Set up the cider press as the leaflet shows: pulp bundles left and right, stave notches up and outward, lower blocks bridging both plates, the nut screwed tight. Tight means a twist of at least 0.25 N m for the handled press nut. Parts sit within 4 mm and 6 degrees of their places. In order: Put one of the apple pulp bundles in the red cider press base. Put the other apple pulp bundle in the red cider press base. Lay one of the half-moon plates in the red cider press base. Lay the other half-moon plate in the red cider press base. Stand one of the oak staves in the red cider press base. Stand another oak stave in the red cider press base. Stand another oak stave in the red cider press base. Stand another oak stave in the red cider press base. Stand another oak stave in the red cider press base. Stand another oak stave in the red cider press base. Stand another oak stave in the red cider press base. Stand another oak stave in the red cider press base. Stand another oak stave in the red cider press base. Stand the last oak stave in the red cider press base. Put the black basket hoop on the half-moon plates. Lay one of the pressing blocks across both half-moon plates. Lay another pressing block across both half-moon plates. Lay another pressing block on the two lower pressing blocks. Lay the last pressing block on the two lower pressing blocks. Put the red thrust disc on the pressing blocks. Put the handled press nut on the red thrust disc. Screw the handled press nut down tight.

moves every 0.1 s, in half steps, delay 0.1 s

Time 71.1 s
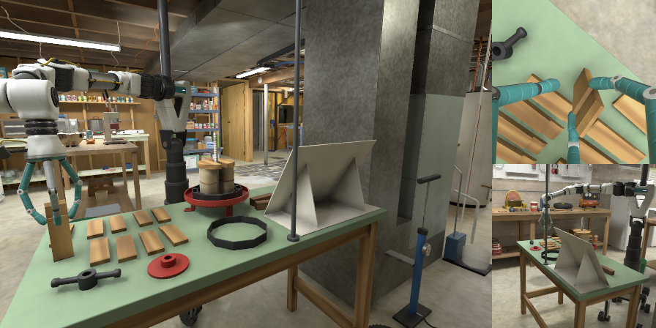C510 R383558391505600496436507576044t500473700i525514700m474514700e336459472

R508498496506500508500m508498498
Ri493499499
hold
Ri492499499m508499499
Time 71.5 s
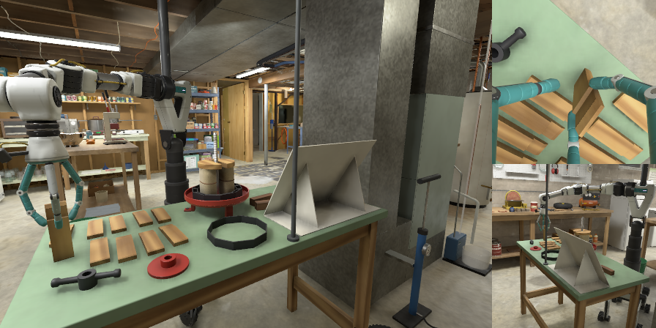C510 R385558389500600500436500577044t500473700i526514700m475514699e346461468

hold
Rm509499499
R498498504i491498499
R496498504i491498498
Ri490498498
Rm510499498
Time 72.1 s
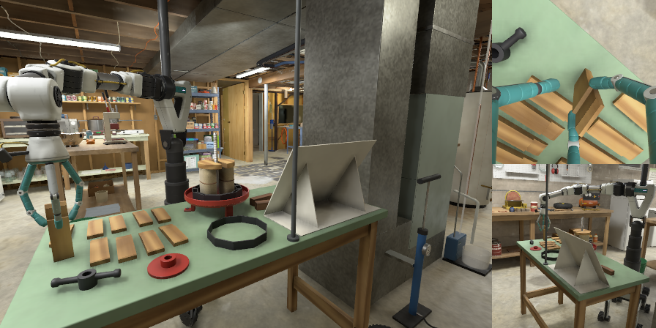C510 R385558389500600500436500577044t500473700i525514700m475514700e346461468

hold
Ri490499498
Rm511498498
Ri489498498
R506500496e522520493
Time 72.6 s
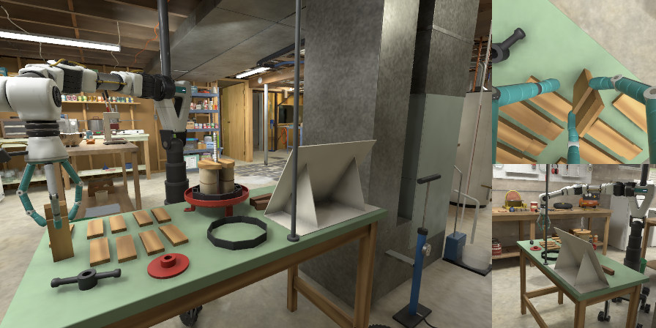C510 R385558389500600500436500577044t500473700i525514700m475514700e346461468

R518506482m512499498
R525508475
R521506478i489499498
Rt500494500i494502498m507502498
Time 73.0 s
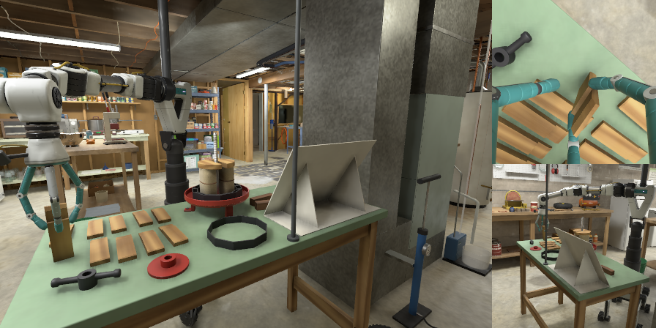C510 R387559386500600500436500577043t500473700i525513700m475514700e350464467

R500500500t500489500i500506498m501505498
R500498504t500490500i502506498m499506498
R500496504i503505499m498505499
R496486512t500506500i502499501m499499501
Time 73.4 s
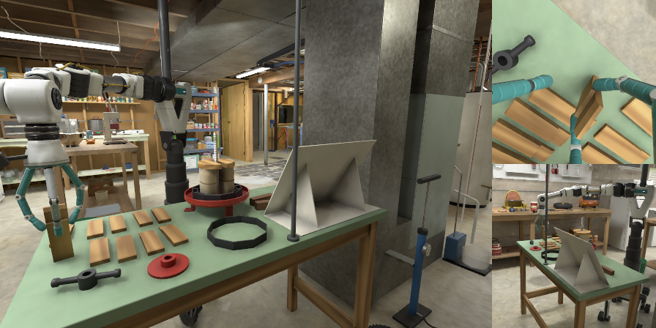C510 R388560385500600500436500577056t500462700i527519698m473519698e353465466

R487476522i503498501m497498501
R477464533t500505499i495494500m505493500
R469456541t500502500i500498501m500498501
R467454545t500505500i497498501m503498501
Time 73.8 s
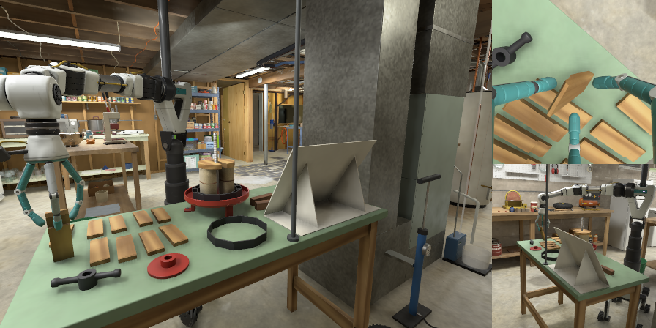C510 R386557387500600500436500577049t500468699i527516699m474515699e349463467

R469456543t500499501i497498501m503499501
R477466535t500507498i489494497m511494497
Rt500502500i498499500m502499500
Rt500506499i495497499m505497499
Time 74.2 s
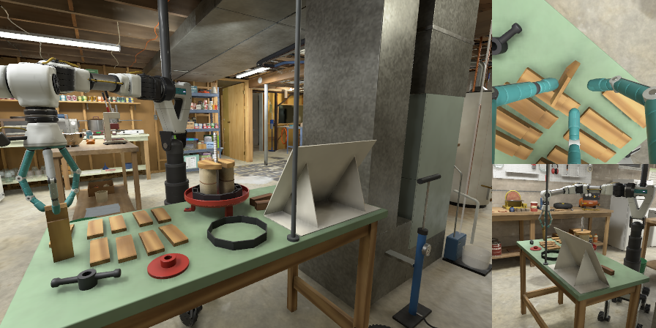C510 R381550393500600499436501577036t500473699i520512698m480512698e337460471

R500496506t500499501i503502501m496502501
Rt500503501i497498501m503498501
Rt500508501i493496501m507496501
Rt500512500i491494500m510494500
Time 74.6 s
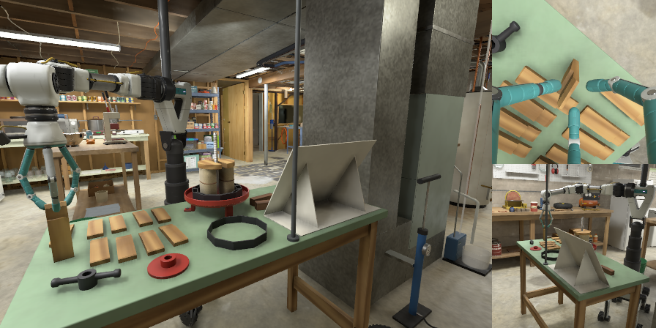C510 R381550394500600500436500577034t500476700i520512699m480512700e336460472

Rt500513500i490494500m510494500
Rt500506498i494496498m506496498
Rt500511495i485492494m515491494
Rt500518492i479487489m521487489
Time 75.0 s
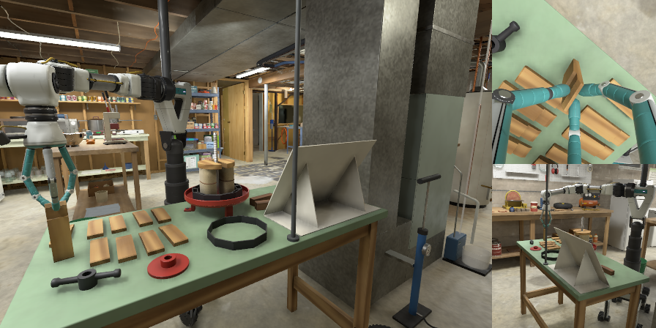C510 R381550394500600500436500577010t500487699i509506699m491506699e336460472

Rt500519492i482487491m519487490
Rt500520492i485487492m516486491
Rt500518493i482487491m518487491
R500488504
